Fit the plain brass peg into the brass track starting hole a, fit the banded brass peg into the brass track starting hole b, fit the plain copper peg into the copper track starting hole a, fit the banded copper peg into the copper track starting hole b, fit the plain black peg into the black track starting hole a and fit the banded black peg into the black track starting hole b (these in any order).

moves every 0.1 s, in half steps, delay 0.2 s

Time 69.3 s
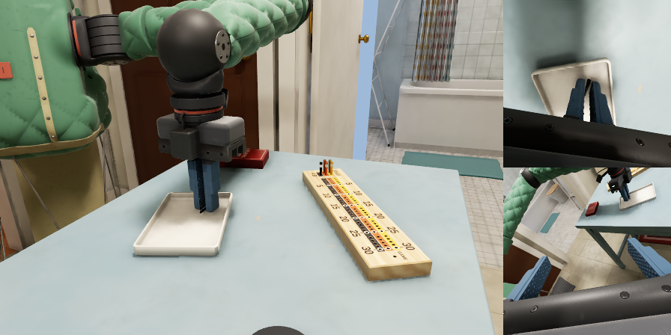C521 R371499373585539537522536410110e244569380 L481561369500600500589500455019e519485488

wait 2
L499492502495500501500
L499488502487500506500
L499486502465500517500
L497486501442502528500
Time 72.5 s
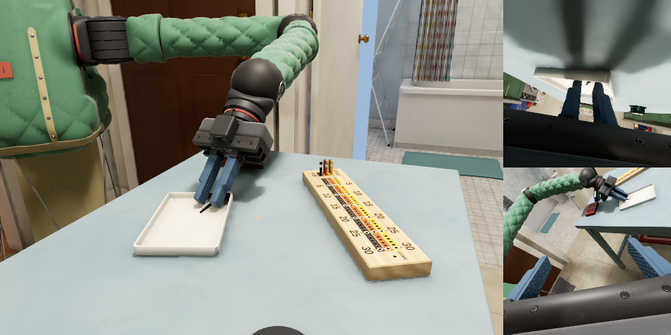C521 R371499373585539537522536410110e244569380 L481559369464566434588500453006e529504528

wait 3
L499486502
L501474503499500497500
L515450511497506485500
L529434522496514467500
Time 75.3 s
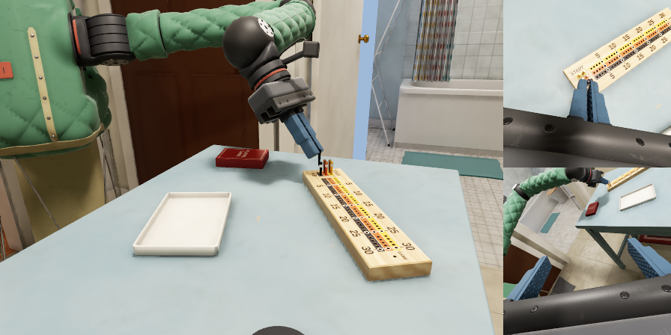C521 R371499373585539536522536410110e244569380 L523550392548579461438499422004e529492536

L496508502
L496512502499500497500
L497512501
L497510501
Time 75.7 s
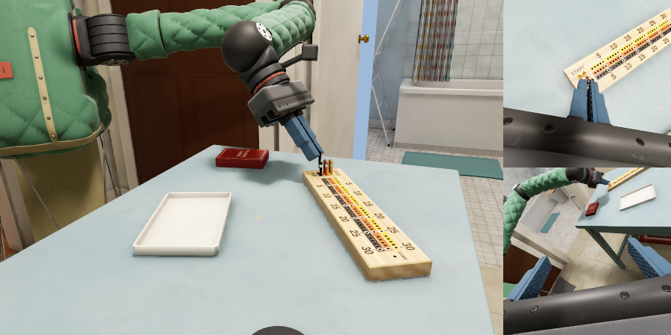C521 R371499373585539537522536410110e244569380 L523551392550577461438500421004e529493535

L497504501
L499502502
hold
hold
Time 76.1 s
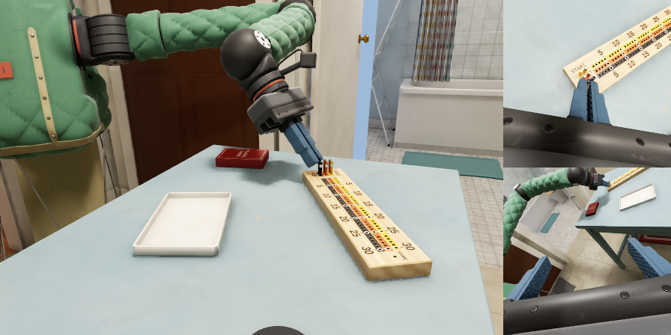C521 R371499373585539537522536410110e244569380 L524554392550577460438500421004e529493535

hold
L497500501
L497504501
L497504501
L497504501
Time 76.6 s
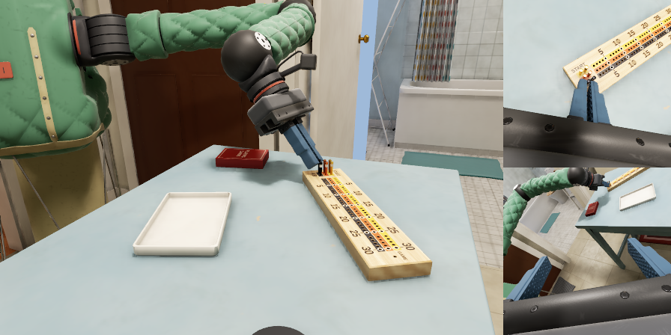C521 R371499373585539537522536410110e244569380 L524554392550577460438500421004e529493535

hold
L499504502
hold
hold
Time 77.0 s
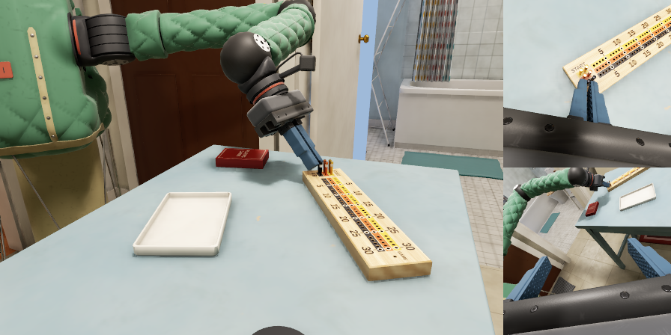C521 R371499373585539537522536410110e244569380 L524555392551576460438500421004e529494535

L499500502
L497498501
L497494501
hold
L497492501
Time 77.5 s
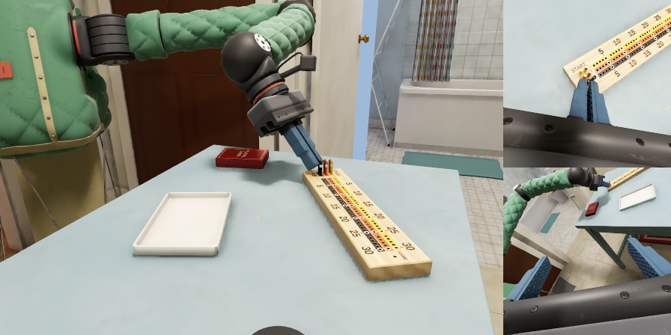C521 R371499373585539537522536410110e244569380 L524555392550577460438500421004e529494535

hold
hold
hold
hold
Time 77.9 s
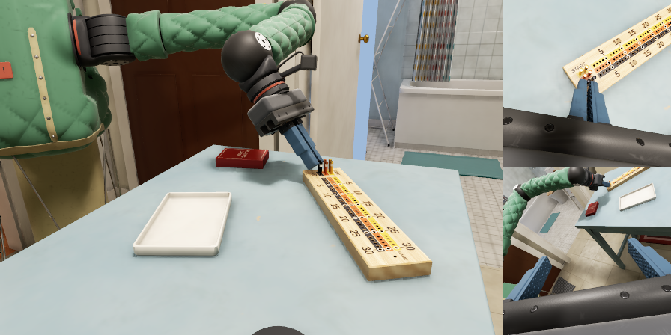C521 R371499373585539537522536410110e244569380 L524554392550577461438500421004e529493535

hold
L498496503498500499514
hold
L499496502500500500500
hold
L497496501
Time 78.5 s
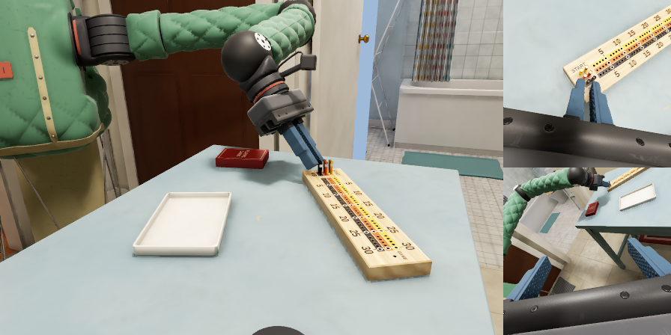C521 R371499373585539537522536410110e244569380 L524554392550577460438499421018e529494536

hold
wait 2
L494490503500500500540
L490478506500500500540
L480456514500500500540
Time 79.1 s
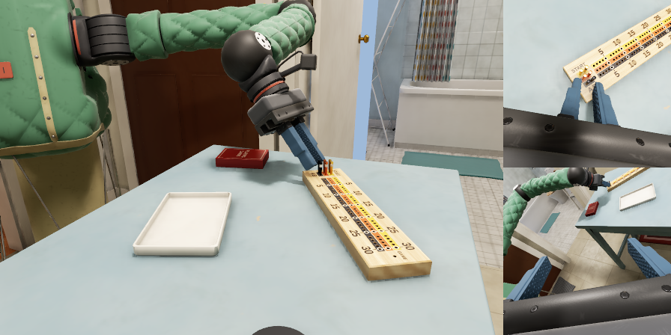C521 R371499373585539537522536410110e244569380 L524554392550577460438500421018e529493535

L471434522500500500532
L469414526e498478508
L471410522e498478503
L476420518e498482499
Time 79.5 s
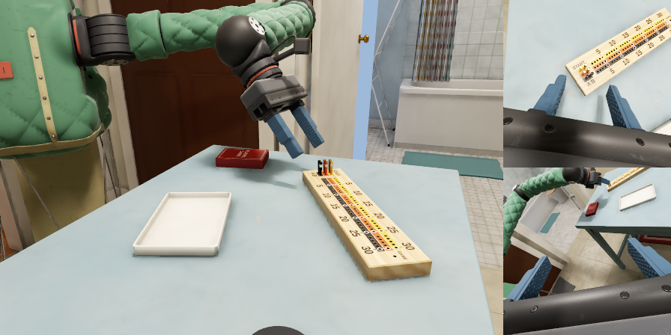C521 R371499373585539537523536410110e244569380 L520546395550577460438499421060e529492538

L483440513e498482496
L492462507e499490490
L494478503e500496488
hold
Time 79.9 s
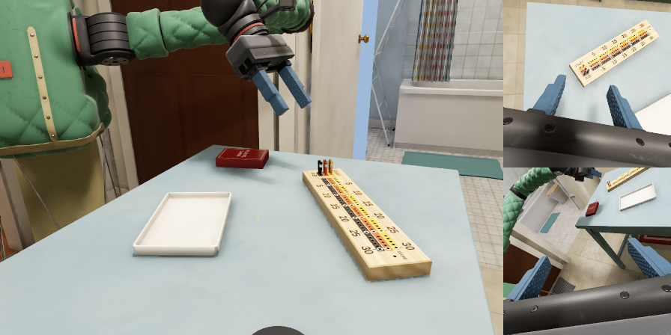C521 R371499373585539537522536410110e244570380 L515530399550577460438499421060e528488541

hold
hold
hold
hold
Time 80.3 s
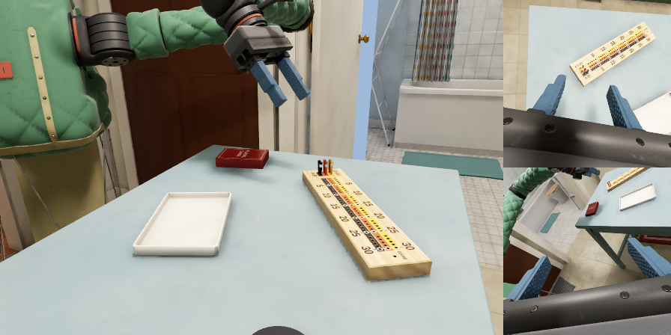C521 R371499373585539537522536410110e244569380 L515528399550577460438500421060e528488541

hold
hold
hold
hold
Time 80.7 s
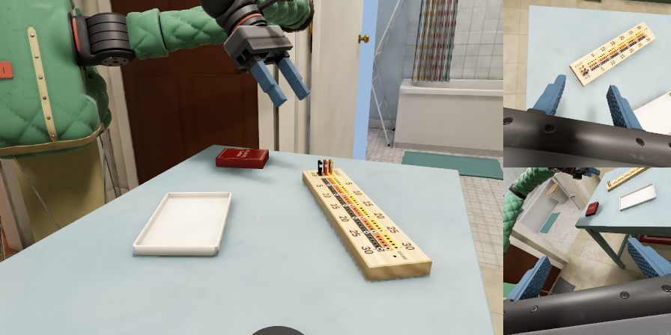C521 R371499373585539537522536410110e244569380 L515528399550577460438500421060e528488541

hold
hold
